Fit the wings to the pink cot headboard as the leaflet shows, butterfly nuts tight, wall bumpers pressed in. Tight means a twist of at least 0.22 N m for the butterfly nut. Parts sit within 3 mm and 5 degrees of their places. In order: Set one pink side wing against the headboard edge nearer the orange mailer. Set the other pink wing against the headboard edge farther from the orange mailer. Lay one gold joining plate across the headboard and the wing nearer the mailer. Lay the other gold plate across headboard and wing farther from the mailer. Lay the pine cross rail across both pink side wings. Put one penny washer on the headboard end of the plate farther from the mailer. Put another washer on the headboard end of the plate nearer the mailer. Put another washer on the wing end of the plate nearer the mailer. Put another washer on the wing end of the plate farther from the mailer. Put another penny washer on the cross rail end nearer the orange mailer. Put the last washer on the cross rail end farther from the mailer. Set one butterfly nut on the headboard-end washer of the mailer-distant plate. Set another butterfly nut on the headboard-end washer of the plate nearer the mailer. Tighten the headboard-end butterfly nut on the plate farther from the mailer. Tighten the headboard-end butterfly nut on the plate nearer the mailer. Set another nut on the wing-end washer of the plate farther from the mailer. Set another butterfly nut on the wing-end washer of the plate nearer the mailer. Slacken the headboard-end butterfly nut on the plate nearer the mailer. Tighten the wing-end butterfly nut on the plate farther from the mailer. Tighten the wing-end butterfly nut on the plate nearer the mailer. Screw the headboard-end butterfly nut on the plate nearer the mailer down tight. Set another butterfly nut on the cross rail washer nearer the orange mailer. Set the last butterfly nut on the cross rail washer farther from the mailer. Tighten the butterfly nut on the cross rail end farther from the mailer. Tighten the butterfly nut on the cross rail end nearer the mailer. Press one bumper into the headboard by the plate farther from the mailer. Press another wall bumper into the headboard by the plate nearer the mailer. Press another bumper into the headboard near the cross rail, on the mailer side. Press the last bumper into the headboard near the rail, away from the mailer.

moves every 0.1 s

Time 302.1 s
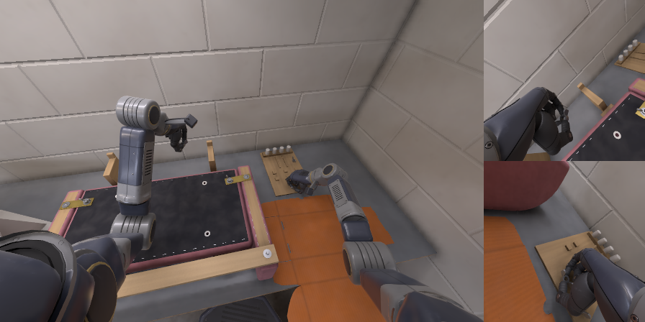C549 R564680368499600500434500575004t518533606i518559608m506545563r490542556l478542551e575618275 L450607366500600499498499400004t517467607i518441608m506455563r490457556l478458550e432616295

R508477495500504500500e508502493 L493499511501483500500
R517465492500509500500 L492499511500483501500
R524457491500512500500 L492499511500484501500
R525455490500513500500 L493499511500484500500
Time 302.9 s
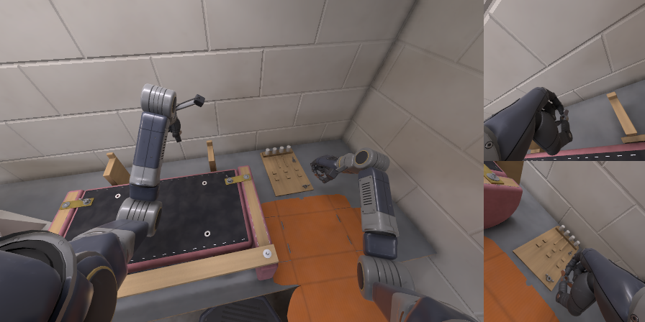C549 R582646362499600500461500592004t518533606i518559608m506545563r490542556l478542551e582620267 L443607377500600500547500412004t517467607i518441608m507455563r490457556l478458550e435611302

R525456491499512500500 L494499508500488501500
R524455491499513500500 L497499503500495501500
R524455490500513500500
R524455490500513500500
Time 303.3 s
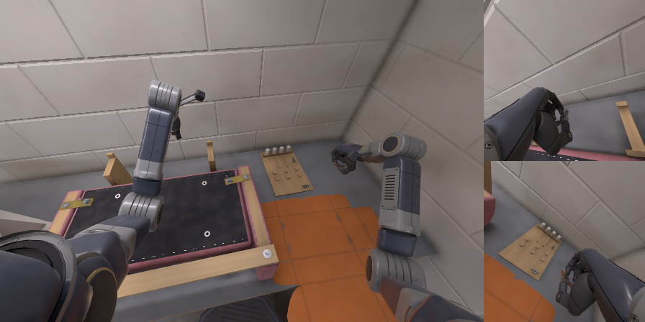C549 R593626358499600500480500598004t518533606i518559608m506545563r490542556l478542551e586616269 L441607380500600500557500418004t517467607i518441608m507455563r490457556l478458550e436609304

R525456490499513500500
R524456490499512499500
R519466493500509499500
R508484496500504500500
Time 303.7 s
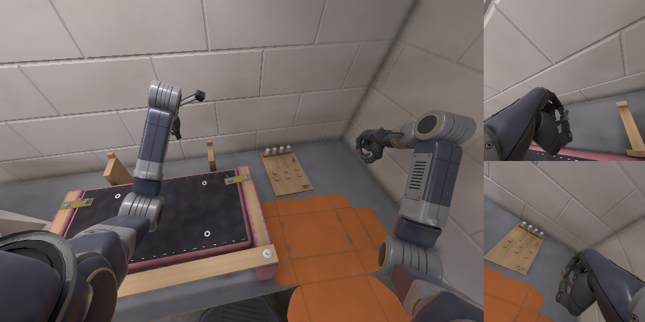C549 R602610354500600500497500600004t518533606i518559608m506545563r490542556l478542551e592610274 L441607380500600500557500418004t517467607i518441608m507455563r490457556l478458550e436609304

hold
R499499499500500500500
hold
B499503503
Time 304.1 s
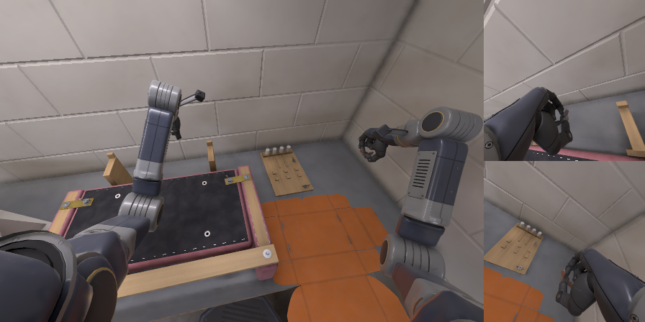C549 R603608354499600499499501600004t518533606i518559608m506545563r490542556l478542551e593609274 L441607380500600500557500418004t517467607i518441608m507455563r490457556l478458550e436609304

R500500499 B494512512
B488524524
B482535536
B477544546
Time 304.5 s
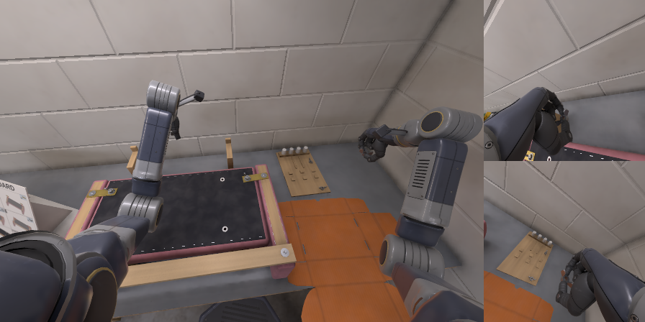C549 R602608354499600499499501600004t518533606i518559608m506545563r490542556l478542551e594609273 L439607379499600500557500418004t517467607i518441608m507455563r490457556l478458550e438609305

B473550552
L499499498500500499500 B472552554
B472551553
B474547549
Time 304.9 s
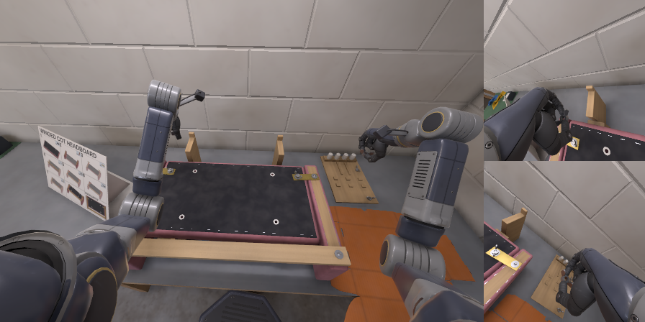C549 R604608354500600499499501600004t518533606i518559608m506545563r490542556l478542551e598609273 L442607379500600499557499418004t517467607i518441608m507455563r490457556l478458550e442609306

B478540543
L503499499 B484531534
B490520522
B496509509
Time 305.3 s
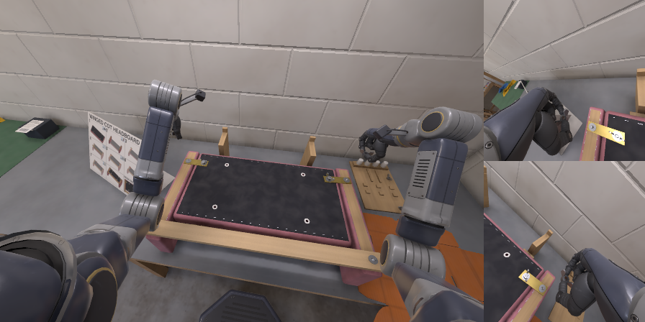C548 R604607354500600499499501600004t518533606i518559608m506545563r490542556l478542551e596609275 L442608380501600500557499418004t517467607i518441608m507455563r490457556l478458550e440609305

hold
hold
hold
hold
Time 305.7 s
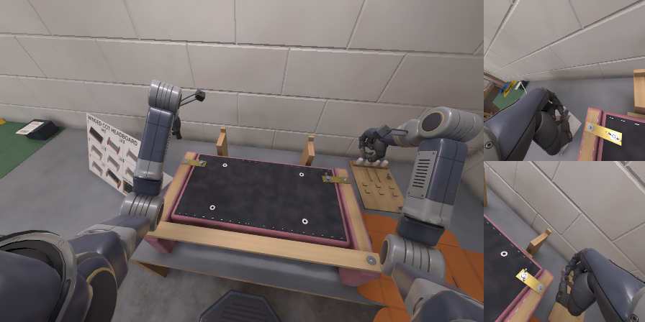C549 R603608354499600499499501600004t518533606i518559608m506545563r490542556l478542551e591609274 L441607380500600500557500418004t517467607i518441608m507455563r490457556l478458550e435609304

hold
hold
hold
hold
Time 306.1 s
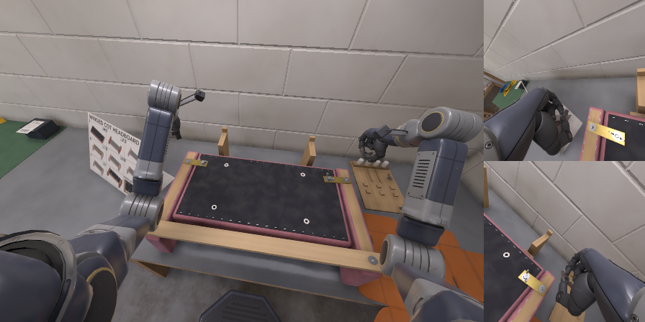C549 R603608354499600499499501600004t518533606i518559608m506545563r490542556l478542551e593609274 L441607380500600500557500418004t517467607i518441608m507455563r490457556l478458550e436609304

hold
R501513499500504500500 L501510499500493500500
R501526498500507500500 L500522498500486500500
R500531498500508500500 L501526499500483500500
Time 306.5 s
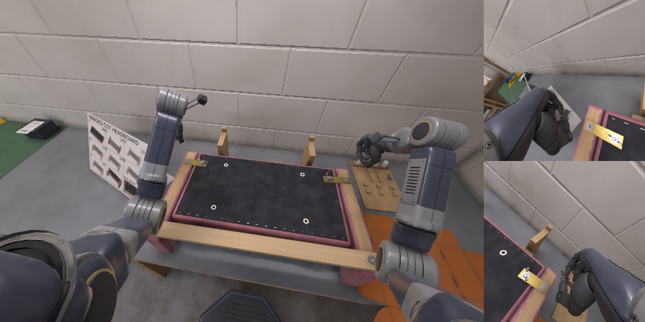C549 R604616354499600499506501600004t518533606i518559608m506545563r490542556l478542551e590612272 L441614380500600499568499427004t517467607i518441608m507455563r490457556l478458550e438611303

R501531499500508500500 L501525500500483500500
R501531499500508500500 L502525499500483501500
R502530499500508499500 L502525499501483501500t501497498
R502530499501508499500 L501525499501484500500
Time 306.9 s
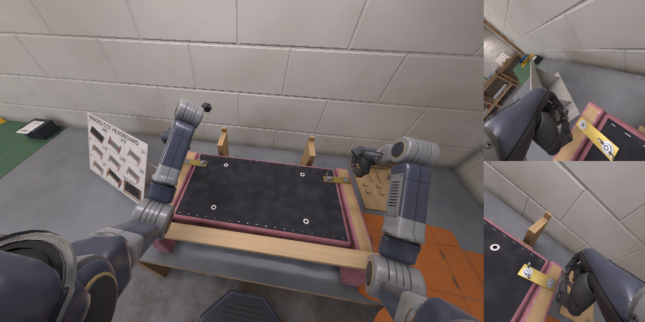C549 R605630354500600499518501598004t518533606i518559608m506545563r490542556l478542551e585619266 L442625380500600500585500447004t517467607i518441608m507455563r490457556l478458550e442613301

R501529498501508500500 L500525499500484500500
R500522498500506500500 L501525499500483500500
R500514499 L501524499500484500500
R500510499500501500500 L501521499500489500500
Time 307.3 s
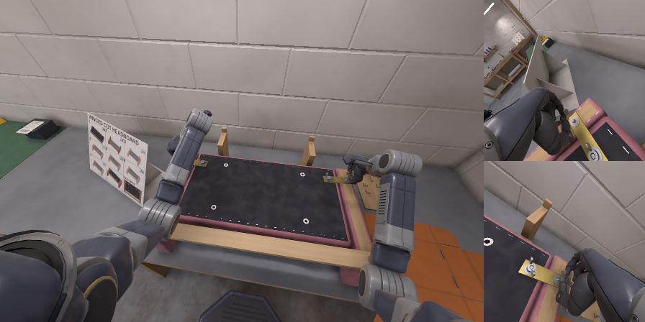C549 R605639354499600499525501597004t518533606i518559608m506545563r490542556l478542551e581623262 L443637380500600499595500469004t518467606i518441608m507455563r490457556l478458550e446614301

R500507499 L501516500500494500500
R499506499 L500512499500497500500
R499505499 L500508498
L500504498
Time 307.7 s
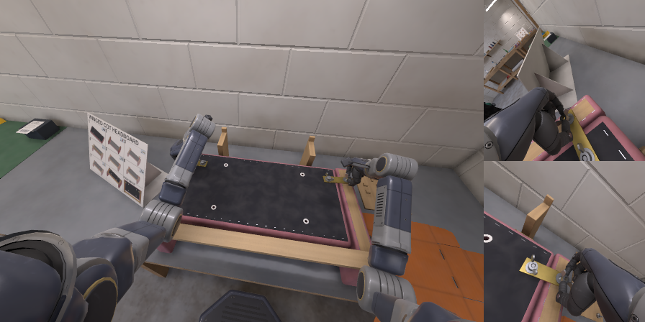C549 R605642354499600499525501597004t518533606i518559608m506545563r490542556l478542551e580623261 L443642380500600499596500473004t518467606i518441608m507455563r490457556l478458550e447614301

L499501499
hold
hold
L500499499
hold
L500499499
R499499499
hold
R499499499
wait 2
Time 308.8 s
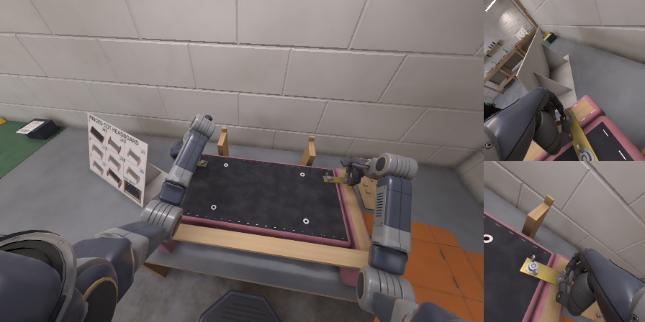C549 R605642354499600499525501597004t518533606i518559608m506545563r490542556l478542551e580623261 L443642380500600499596500473004t518467606i518441608m507455563r490457556l478458550e447614301

R499500499 L499500500
R499502499 L498502500
R500503499 L498503500
R500503499 L499504499
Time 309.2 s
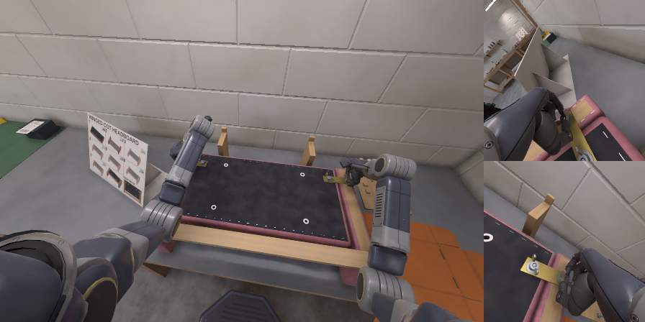C549 R605643354499600499525501597004t518533606i518559608m506545563r490542556l478542551e580624261 L442643381500600499596500473004t518467606i518441608m507455563r490457556l478458550e447614301

R500503499 L500504498
R500503499 L500504498
hold
R499502499500504500500 L500502500500503499500
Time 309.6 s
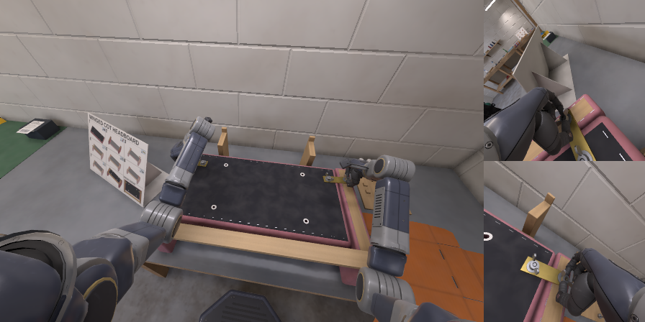C548 R605643354499600500526500596004t518533606i518559607m506545563r490542556l478542551e580624261 L443644381500600499596500472004t518467606i518441607m507455563r490457556l478458550e448615300

R499502499500520500500 L500500500500519500500
R500502499499536500500 L500500500500537500500e481517476
R500502498499544500500 L500501500500544500500
R500502498500546500500 L500501500501545500500
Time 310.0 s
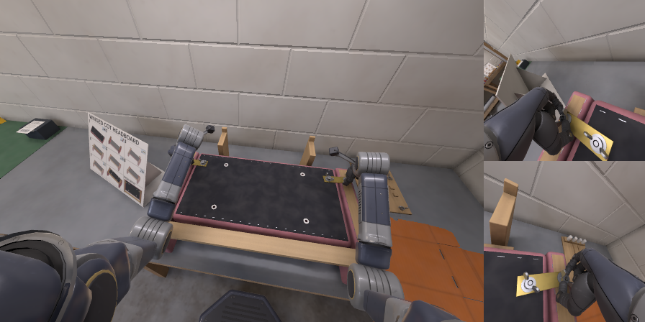C548 R605643354499600500572501569004t518533606i518559607m506545563r490542556l478542551e576624264 L443644381500600500568500426004t518467606i518441607m507455563r490457556l478458550e442621292

R500502498500546500500 L500500500501546500500
R501502498499546500500e495485528 L500500500500546500500
R501502498499547500500 L501500500500545500500
R501501498499544499500 L501500500501542500500
